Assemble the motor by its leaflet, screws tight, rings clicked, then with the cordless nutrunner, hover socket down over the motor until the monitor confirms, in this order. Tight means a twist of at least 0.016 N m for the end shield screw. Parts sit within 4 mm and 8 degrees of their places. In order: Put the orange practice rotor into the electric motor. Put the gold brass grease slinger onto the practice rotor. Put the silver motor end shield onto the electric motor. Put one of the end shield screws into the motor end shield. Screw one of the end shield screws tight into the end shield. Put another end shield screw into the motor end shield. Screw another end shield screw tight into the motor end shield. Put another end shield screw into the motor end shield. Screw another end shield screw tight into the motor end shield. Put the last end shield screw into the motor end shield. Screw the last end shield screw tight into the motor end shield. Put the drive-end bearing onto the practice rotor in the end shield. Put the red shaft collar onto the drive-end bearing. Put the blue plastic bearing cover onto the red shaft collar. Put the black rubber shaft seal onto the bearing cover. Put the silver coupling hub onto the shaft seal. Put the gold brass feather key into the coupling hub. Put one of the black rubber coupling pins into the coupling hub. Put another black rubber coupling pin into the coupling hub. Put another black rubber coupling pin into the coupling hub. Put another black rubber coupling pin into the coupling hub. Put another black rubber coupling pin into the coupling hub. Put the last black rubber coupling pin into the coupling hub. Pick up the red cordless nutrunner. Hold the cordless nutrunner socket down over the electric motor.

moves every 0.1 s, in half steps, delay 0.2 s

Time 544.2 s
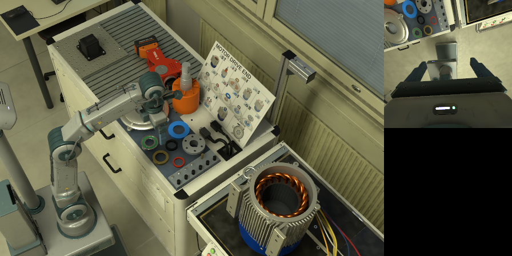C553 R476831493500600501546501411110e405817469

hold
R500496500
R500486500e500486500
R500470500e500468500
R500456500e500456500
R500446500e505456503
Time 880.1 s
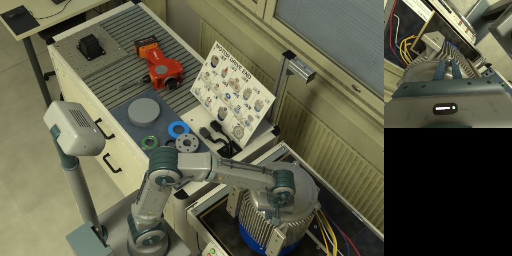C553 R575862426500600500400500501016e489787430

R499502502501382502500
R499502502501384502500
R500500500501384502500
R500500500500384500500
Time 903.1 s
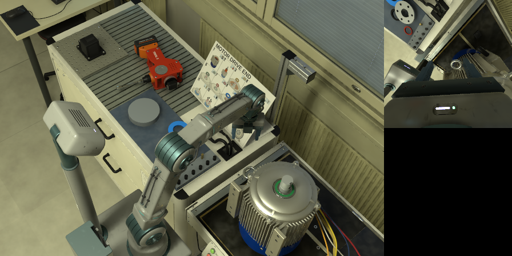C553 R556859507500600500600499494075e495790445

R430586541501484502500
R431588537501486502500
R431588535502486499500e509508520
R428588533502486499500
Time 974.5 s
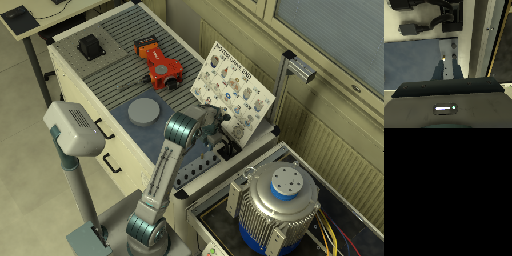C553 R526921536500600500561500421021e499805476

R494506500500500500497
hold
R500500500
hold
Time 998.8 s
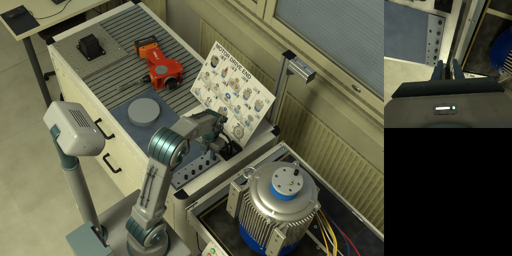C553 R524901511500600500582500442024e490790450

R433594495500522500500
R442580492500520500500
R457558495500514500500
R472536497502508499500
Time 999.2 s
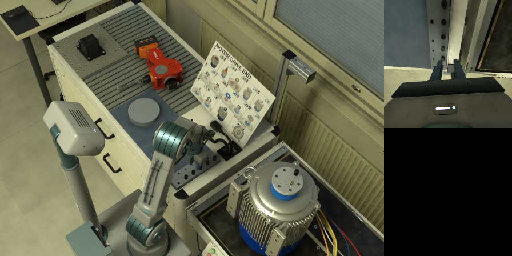C553 R511921511500600500571500429027e492794459

R485518498
R495506497501502502500
hold
R500500500
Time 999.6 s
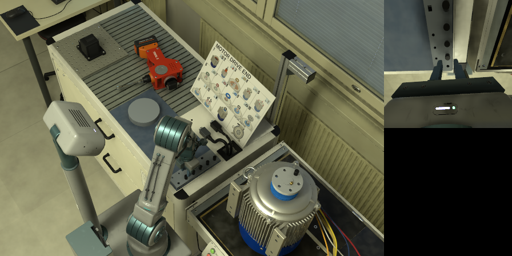C553 R504930510500600500565500424027e492796465

hold
hold
hold
R501514502
R501530502
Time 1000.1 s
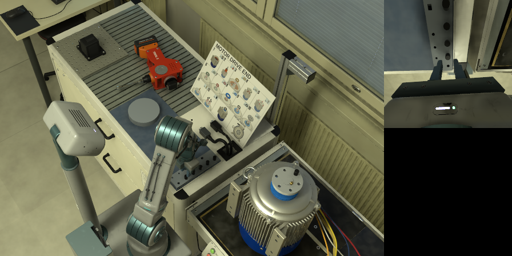C553 R504930510500600500565500424027e493797465

R501540502
R500538500
R499528498
R499518498
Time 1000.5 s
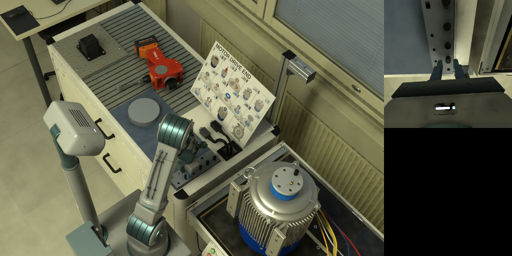C553 R504936510499600500565500424027e494799470

R500510500
hold
hold
R500500500499500498473
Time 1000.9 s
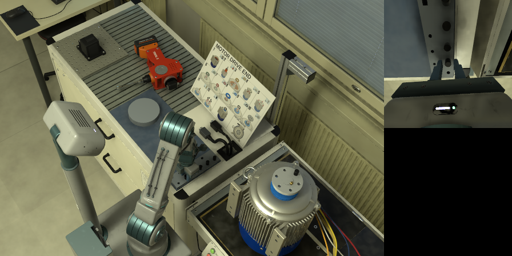C553 R504940510500600500565500424027e496802473

hold
hold
hold
hold
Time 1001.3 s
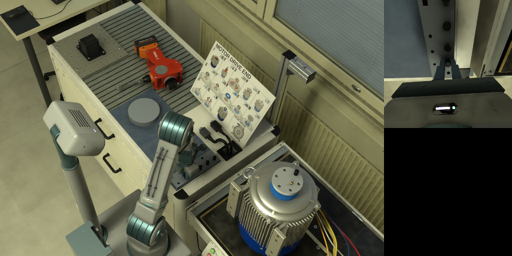C553 R504940510500600500565499424014e495802474

hold
R500484500
R502466499
R506448500
R515436500
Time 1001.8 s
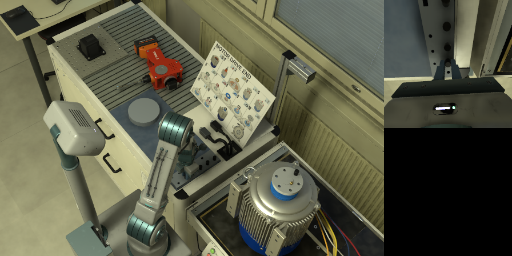C553 R504938510501600499565499424014e495801473

R532424502
R549416499
R564412498
R570410498
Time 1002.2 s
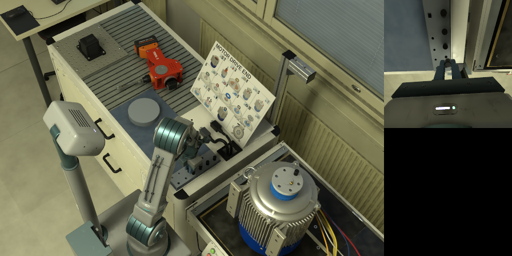C553 R508924510501600500565500424014e492795463

R572408498
R571406494
R570406490
R570406490
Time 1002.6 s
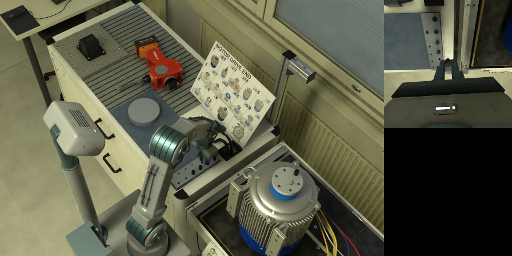C553 R523905510500600500565500424014e490791452

R569406488
R568406484
R567408480
R567408478
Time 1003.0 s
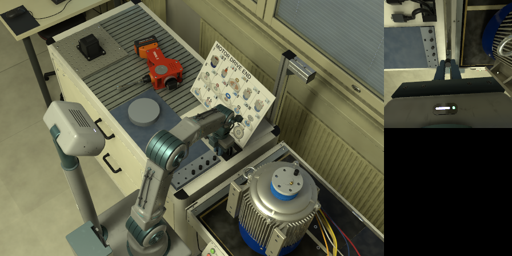C553 R537885507500600500565500424014e488789445

R568410476
R571412471500502500500
R573418464
R576422459
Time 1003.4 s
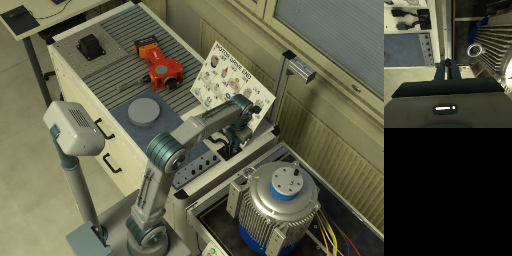C553 R551865503500600500565500424014e489789443

R576426451
R576432445
R577438438
R575442433
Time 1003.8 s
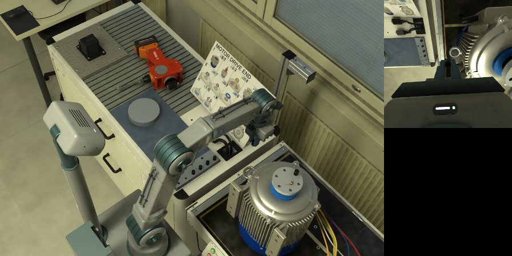C553 R566849494500600501565500424014e494790443

R571448425
R569454418
R565462410498500501500
R562472405
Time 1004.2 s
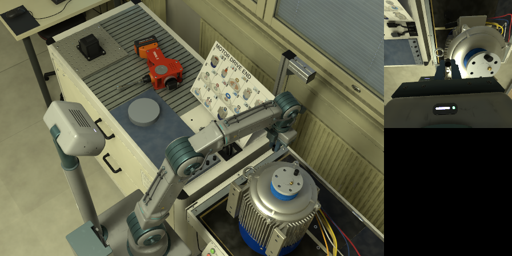C553 R581837479500600501565500424014e502792442

R558484400
R550494400
R537504420
R524510448
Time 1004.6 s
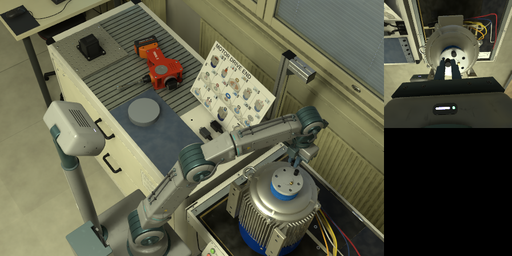C553 R594832459500600500565500424014e512796439

R510512477
R502510493
R500506500
R500504500
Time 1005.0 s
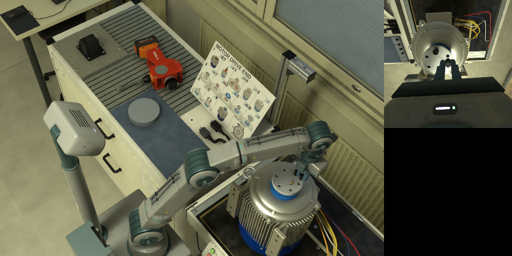C553 R598834450500600500565500424014e515797436

hold
hold
hold
hold
hold
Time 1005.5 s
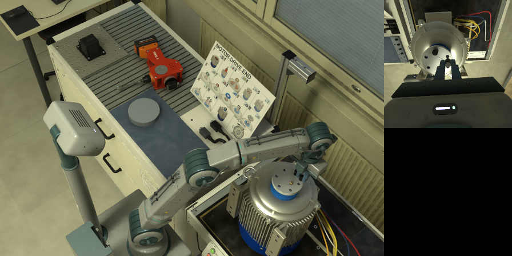C553 R598835450500600500565500424014e515797435

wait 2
R501502502
R500504500
R500508500
R498510501
R498512501
R500510500
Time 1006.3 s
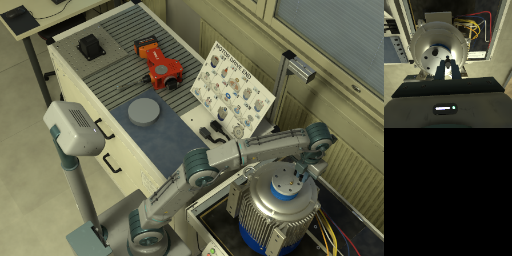C553 R599836450500600500565500424014e515797435

R500510500
R500510500
R500510500
R500508500
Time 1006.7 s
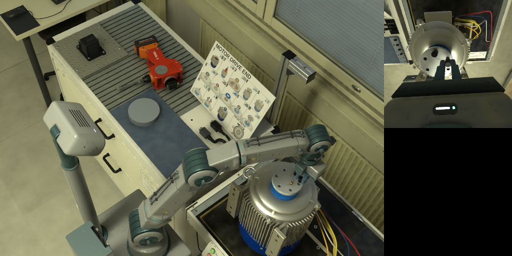C553 R598838450500600500565500424014e514797435

R500508500500492500500
R500508500500476500500
R500506500500464500500
R500506500500460500500
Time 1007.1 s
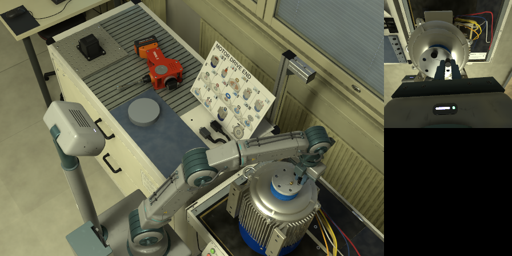C553 R598840450500600500568500427014e514797435

R500506500500460500500
R500508500500460500500
R500508500500460500500
R500506500500460500500
